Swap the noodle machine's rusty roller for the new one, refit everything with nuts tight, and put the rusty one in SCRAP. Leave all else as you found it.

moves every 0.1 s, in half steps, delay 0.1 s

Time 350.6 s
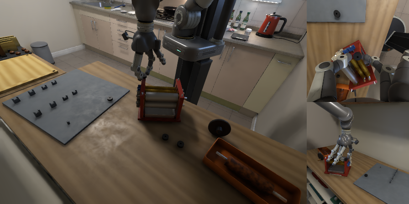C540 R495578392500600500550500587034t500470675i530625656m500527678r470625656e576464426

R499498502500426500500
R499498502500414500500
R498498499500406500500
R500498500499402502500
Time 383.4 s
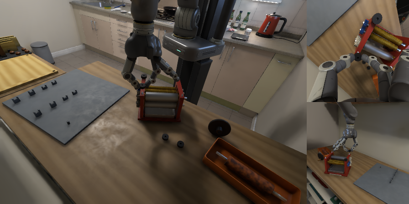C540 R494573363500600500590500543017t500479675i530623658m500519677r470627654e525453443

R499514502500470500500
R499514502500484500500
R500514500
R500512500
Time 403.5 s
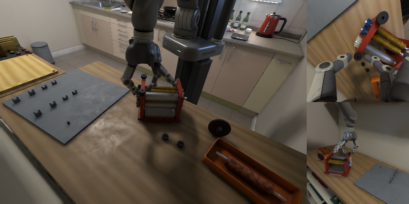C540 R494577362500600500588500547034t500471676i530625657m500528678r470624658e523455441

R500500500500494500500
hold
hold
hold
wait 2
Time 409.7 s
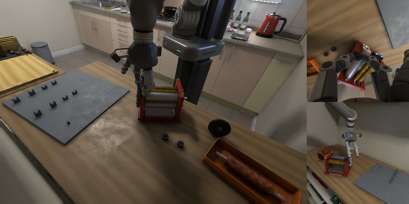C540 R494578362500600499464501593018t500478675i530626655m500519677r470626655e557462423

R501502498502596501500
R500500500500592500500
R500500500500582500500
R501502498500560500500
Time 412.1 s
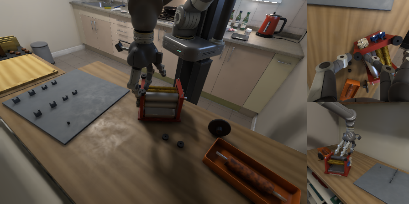C540 R494578362500600500542500591035t500470676i530625657m500528678r470625656e568471416

R500498500500408500500
R499498502500404500500
R499500502500402500500
R500500500500402500500
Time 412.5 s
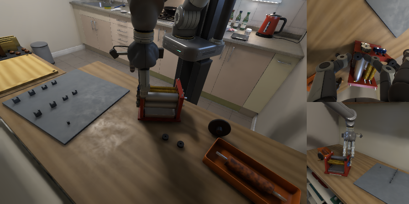C540 R494578362500600500474500597035t500470676i530625657m500528678r470625656e560464422

R500500500500404500500
R500500500500404500500
R500500500501402498500e471486515
R500498500501402498500
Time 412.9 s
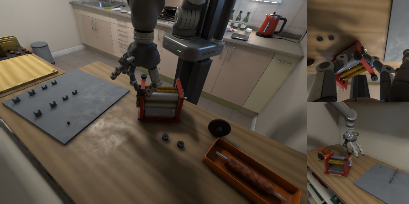C540 R494578362500600500415500552035t500470676i530625657m500528678r470625656e552460426

R500498500498404499500
R499500502498404499500
R499500502500402500500
R500500500500402500500
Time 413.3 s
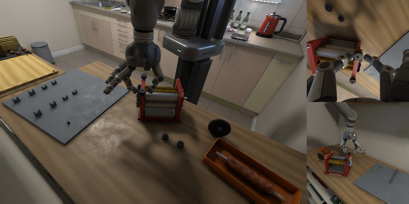C540 R494578362500600500402500478035t500470676i530625657m500528678r470625656e545457430

R500500500500402500500e480496511
R500498500500404500500
R500498500500404500500
R499500502500402500500
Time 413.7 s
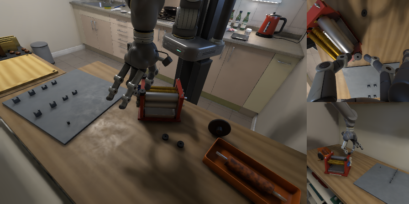C540 R494578362500600500445500417035t500470676i530625657m500528678r470625656e540456433

R499502502500402500500
R500500500500404500500
R500498500500404500500
R500498500500402500500
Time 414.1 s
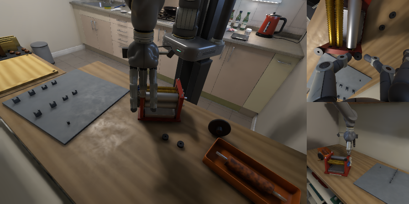C540 R494578362500600500518500402035t500470676i530625657m500528678r470625656e534455435

R500500500500402500500e484500506
R500500500500402500500
R500500500500402500500
R497500501500404500500
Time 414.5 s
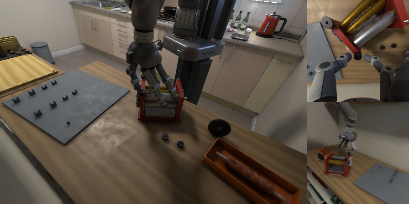C540 R495578362500600500581500441035t500470676i530625657m500528678r470625656e530455438

R500500500500404500500
R500500500500406500500
R500502500500412500500
R500502500500428500500
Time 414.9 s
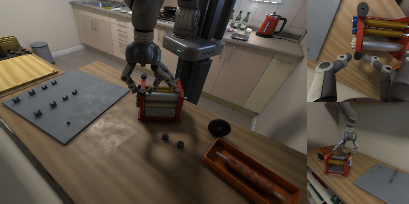C540 R494578362500600500599500512035t500470676i530625657m500528678r470625656e525455440

R500500500500448500500
R500500500500470500500
hold
R500500500500498500500
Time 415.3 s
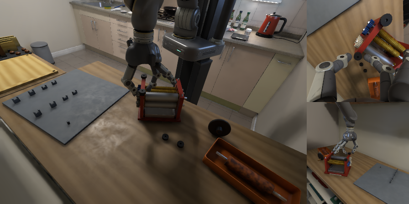C540 R494578362500600500585500552035t500470676i530625657m500528678r470625656e522455441

hold
hold
Rt500505500m500495500
hold
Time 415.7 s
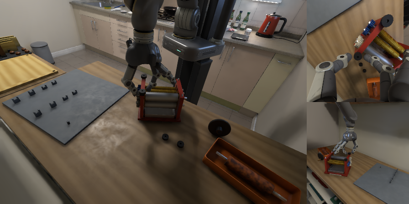C540 R494578362500600500585500553035t500470676i530625657m500528678r470625656e522455441

Rt500505500
Rt500505500m500495500
Rt500505500m500495500
Rt500505500m500495500
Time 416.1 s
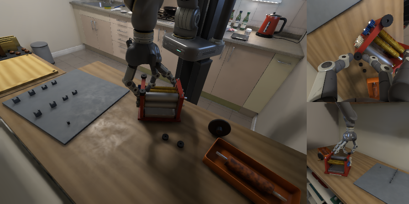C540 R494578362500600500585500553023t500476676i530625657m500522678r470625656e522455441

Rt500505498i500499501m500492497r500499501
Rt500516493i500496504m500476489r500496504
Rt500525488i500493506m500462480r500493506
Rt500528487i500492506m500459477r500493506
Rt500527487i500492506m500459477r500492506
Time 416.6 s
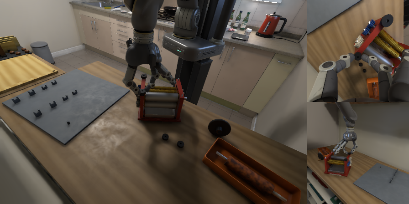C540 R494578362500600500585500553018t500479675i530621660m500520677r470622659e522455441

Ri500492506r500492506
Ri500492505r500492506
Ri500492505r500492505
Ri500492505r500492505
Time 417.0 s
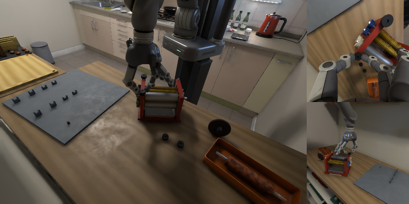C540 R494578362500600500585500553017t500479675i530611667m500519677r470612667e522455441

Ri500513490r500515488
Ri500516489r500516489
Ri500515489r500515488
Ri500509493r500507494
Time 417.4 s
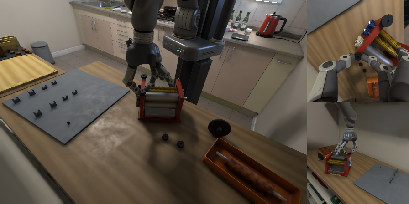C540 R494578362500600500585500553017t500479675i530617663m500519677r470619662e522455441

Ri500505496r500504496
hold
hold
hold
hold
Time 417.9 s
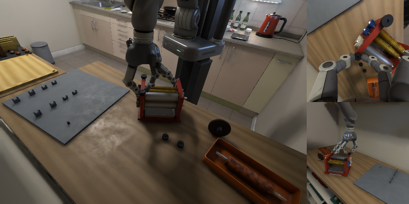C540 R494578362500600500585500553017t500479675i530625657m500519677r470626655e522455441

hold
R500500500500516500500
R500500500500536500500e514500493
R500500500501556498500
R500500500501574498500
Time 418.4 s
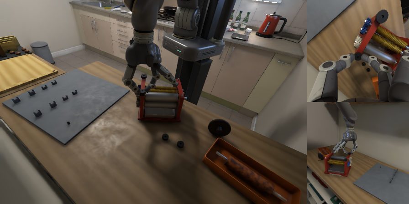C540 R494578362500600500593500536017t500479675i530625657m500519677r470626655e523455440

R502500501500588500500
R502500501502596501500
R502500501500598500500
R500500500500598500500
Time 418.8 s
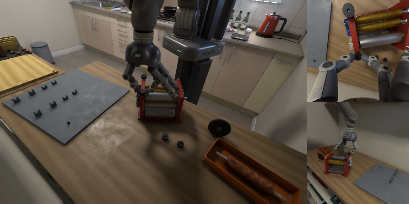C540 R494578362500600500595500468017t500479675i530625657m500519677r470626655e527455438

R500498500500600500500e526500488
R500500500500598500500
R502500501500598500500
R500500500500598500500
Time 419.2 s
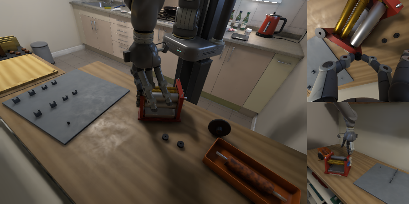C540 R494578362500600500545500411017t500479675i530625657m500519677r470626655e532455436

R500500500500598500500
R500500500500598500500
R500500500500598500500e528502487
R500500500500598500500
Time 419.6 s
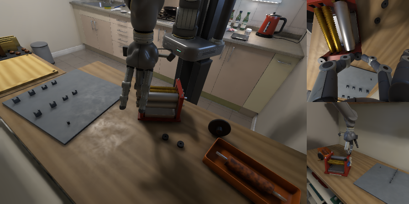C540 R494578362500600500471500404017t500479675i530625657m500519677r470626655e536456434

R500500500500598500500
R500500500500598500500
R500500500499598502500
R500500500499598502500
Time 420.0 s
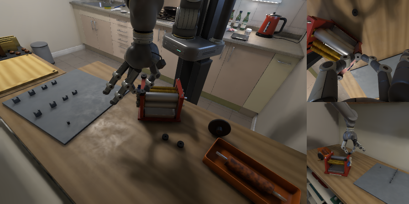C540 R494578362501600500412501452017t500479675i530625657m500519677r470626655e542457431

R500500500500598500500
R500500500500598500500e533512482
R500500500500598500500
R500500500502598501500
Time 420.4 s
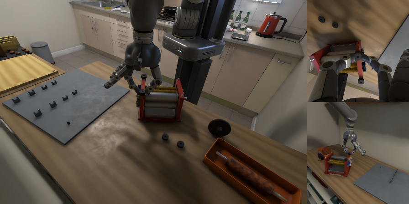C540 R494578362500600500404500526017t500479675i530625657m500519677r470626655e549458428

R500500500502598501500
R500500500500598500500
R500500500500598500500
R500500500500598500500e542526475
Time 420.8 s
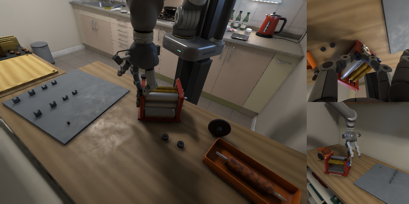C540 R494578362501600500449500586017t500479675i530625657m500519677r470626655e555462424

R500500500502598501500
R500502500502596501500
R499502502500590500500
R499502502500582500500
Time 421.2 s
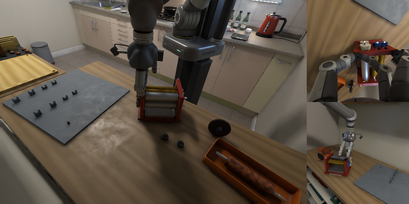C540 R494578362500600500522500598017t500479675i530625657m500519677r470626655e564468418

R500502500502562501500
R500502500502540501500
R500502500500520500500
R499502502500506500500
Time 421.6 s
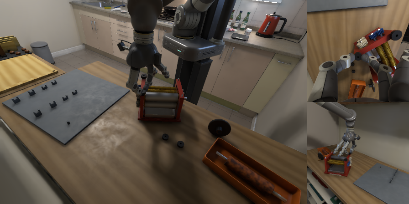C540 R494578362500600500560500580017t500479675i530625657m500520677r470626655e570473415

hold
hold
R500502500500510500500
R500502500500520500500
R499502502501522498500
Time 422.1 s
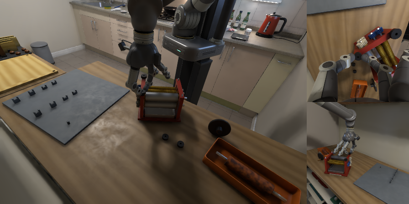C540 R494578362500600500563500577017t500479675i530625657m500520677r470626655e571474414

R500502500501522498500
R500502500500514500500
hold
hold
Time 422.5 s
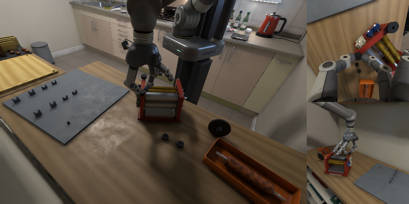C540 R494578362500600500574500567017t500479675i530625657m500520677r470626655e572476413

R500502500500508500500
R502502501500514500500
R500502500501516498500
R500502500501516498500
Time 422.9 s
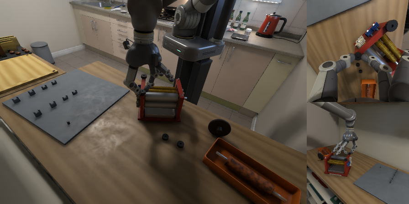C540 R494578362500600500577501563017t500479675i530625657m500520677r470626655e573476413

R500502500500512500500
hold
hold
R500502500501510498500
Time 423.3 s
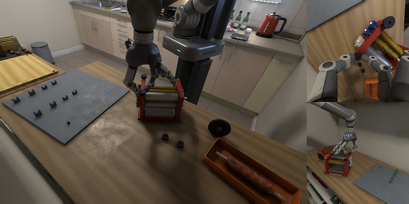C540 R494578362500600500582500557017t500479675i530625657m500520677r470626655e574477412

R500502500500520500500
R500502500500524500500
R502502501500522500500
R500502500501514498500
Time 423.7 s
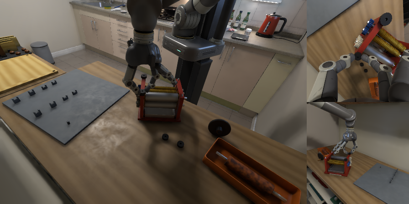C540 R494578362500600500588500547017t500479675i530625657m500520677r470626655e575479411

hold
R500502500500502500500
hold
R502502501500504500500
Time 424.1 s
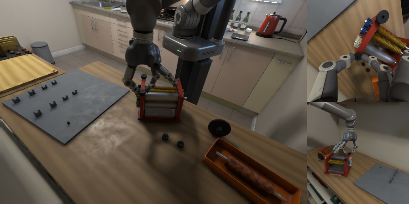C540 R494578362500600500591500542017t500479675i530625657m500520677r470626655e575480411

R500502500501510498500
R500502500501518498500
R501502503500520500500e517526486
R501502503500520500500e524538482
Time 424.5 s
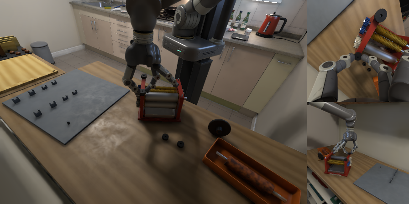C540 R494578362500600500593500536017t500479675i530625657m500520677r470626655e576481410

hold
R500502500500506500500
hold
hold
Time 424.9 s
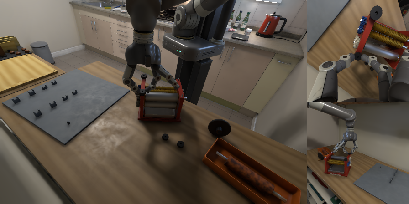C540 R494578362500600500596500528017t500479675i530625657m500520677r470626655e579485408

R499504502501510498500e509522489
R499502502501518498500e517540482
R500502500502522501500e520546481
R501504503500520500500e517546482
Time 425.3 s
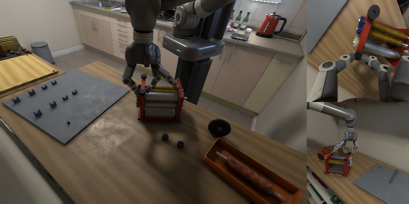C540 R494578362500600500597500522017t500479675i530625657m500520677r470626655e581490406

R501504503500512500500
hold
hold
Rt500521491m500468484
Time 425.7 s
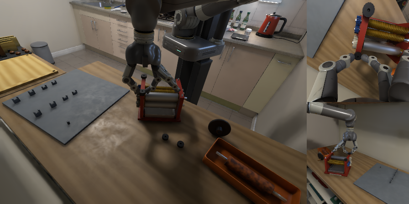C540 R494578362500600500599500514017t500479675i530625657m500520677r470626655e583495404

Rt500507498i500501499m500488496
Rt500499500i500501500m500501500
Rt500498500i500501500m500502500
Rt500497500m500503500
Rt500497500m500503500
Rt500494500i500499501m500505500r500499501
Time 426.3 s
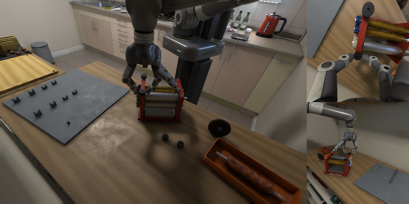C540 R495578362500600500599500513023t500476675i530626656m500522678r470626655e583496404

Rt500494500
Rt500496500
Rm500502500
R498496499
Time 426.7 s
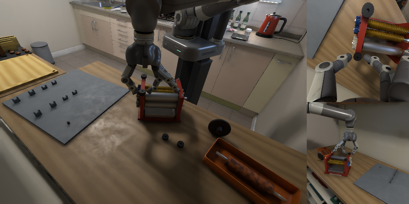C540 R495578362500600500599500513034t500470675i530625657m500527678r470625656e583496404

R498484499r500500501e502508496
R499468502e506512496
R502452501e503496503
R500444500e498490504
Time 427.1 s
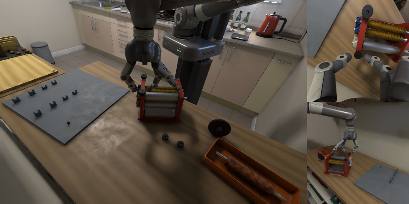C540 R494575362500600500599500513035t500469675i530625657m500528678r470625656e584497403

R499450502e498498499
R500464500e497496501
R501482498e497496501
R499494502
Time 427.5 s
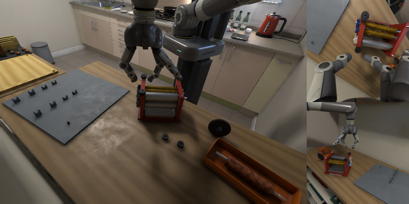C540 R495564362500600500599500513035t500469675i530625657m500528678r470625657e584495404

hold
hold
Rt500496500m500504500
Rt500488500m500513500
Rt500480500m500520500
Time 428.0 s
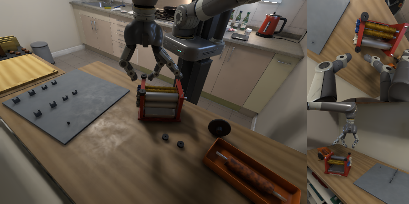C540 R494563362500600500599500513036t500469675i530625657m500529678r470625657e584495404

Rt500474500m500525500
Rt500472500m500527500
Rt500474500m500528500
Rt500471500m500528500
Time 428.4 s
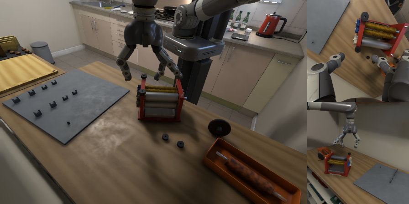C540 R494563362500600500599500513087t500445676i530625657m500555678r470625657e584495404

Rt500470500m500523501
Rm500518499
Rt500489499
Rt500500499m500498499
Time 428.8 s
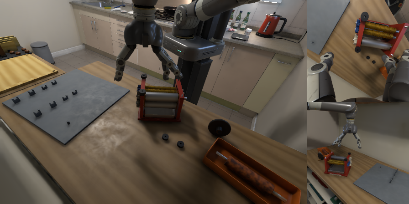C540 R494563362500600500599500513152t500411677i530625657m500587679r470625657e584495404

R499498506500490500500t500511499m500488500
R500496515500474500500m500488500
R501496531500450500500t500510499m500488500
R501500547500428500500t500508500m500489500
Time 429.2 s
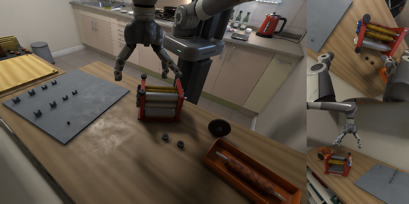C540 R494563364500600500597500523138t500417676i530625657m500579678r470625657e584493405

R501502555500414500500t500508500m500488500
R502502558501404498500t500507500m500488500
R501504560500400500500t500507500m500488500
R500508562500402500500t500507500m500488500
